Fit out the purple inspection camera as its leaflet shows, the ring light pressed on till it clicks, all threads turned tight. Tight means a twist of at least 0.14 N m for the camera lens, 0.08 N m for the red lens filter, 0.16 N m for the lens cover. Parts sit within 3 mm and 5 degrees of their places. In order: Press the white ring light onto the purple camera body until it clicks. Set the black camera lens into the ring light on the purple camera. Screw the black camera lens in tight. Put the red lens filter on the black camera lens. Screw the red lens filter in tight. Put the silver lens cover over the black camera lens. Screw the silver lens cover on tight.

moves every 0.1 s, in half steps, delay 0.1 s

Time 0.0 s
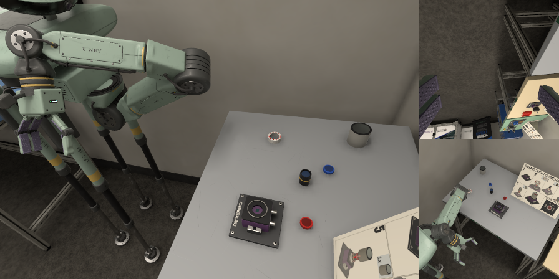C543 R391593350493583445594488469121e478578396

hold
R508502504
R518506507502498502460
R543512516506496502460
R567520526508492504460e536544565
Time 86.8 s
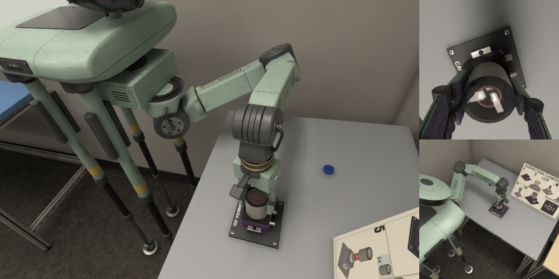C543 R510633332500600500563500423056e537591416

R496500500500626502500e500502498
R498500500500622502500e502506496
R498500500500622502500e500500502
R498500500500622502500e498494500
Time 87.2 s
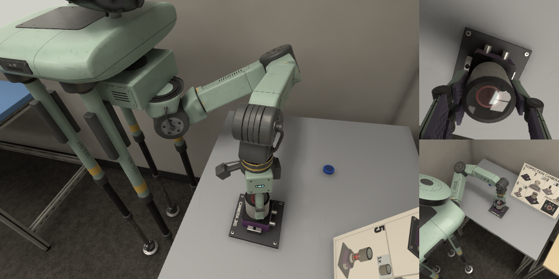C543 R510633332500600500479500402056e538591416

R498500500502626500500e500498498
R498500502500624500500e498498500
R498500502500622500500e502508496
R498500502500622500500
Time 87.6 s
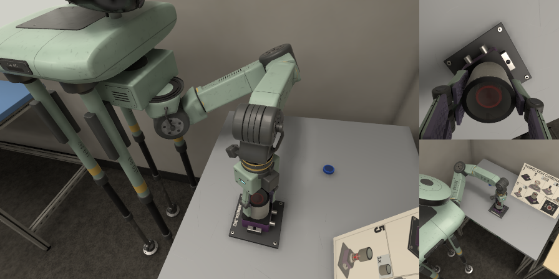C543 R510633332500600500410500456056e538591416

R498498500500616500500e506516492
R498498500500574500500e496488500
R498498500500528500500
hold
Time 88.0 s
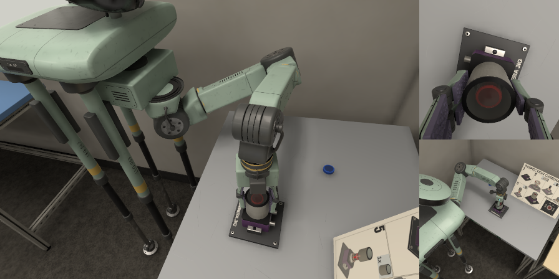C543 R510633332500600500400500510056e538593416

hold
R500498500500500500511
R500498500500492500500
R500500500500450500500
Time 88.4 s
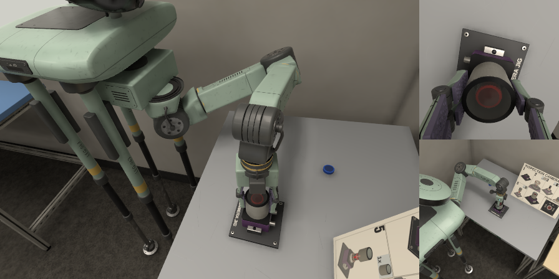C543 R509633332500600500400500508062e538592415

R500500502502406500500
R500500502502386500500
R500500500500382500500
R500500500498382500500e488476510
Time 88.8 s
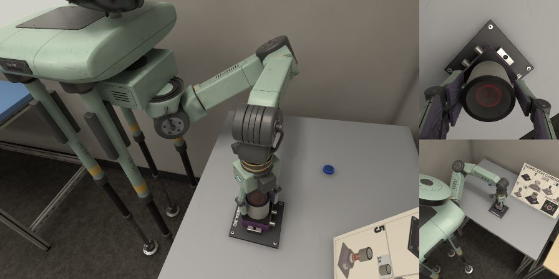C543 R509633332500600500422500437067e534583418

R500500500500384500500e500502502
R500500500500384500500e500500500
R500500500500384500500e500500500
R500500500500380500500e502506498
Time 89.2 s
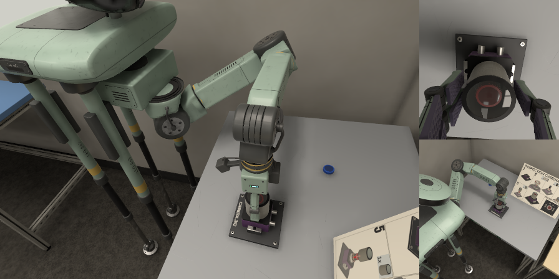C543 R509633332500600500496500400067e534582419

R500500500500380500500e498498500
R500500500500382500500e500500500
R500498500500380500500e504506498
R500500500500382500500e500500500
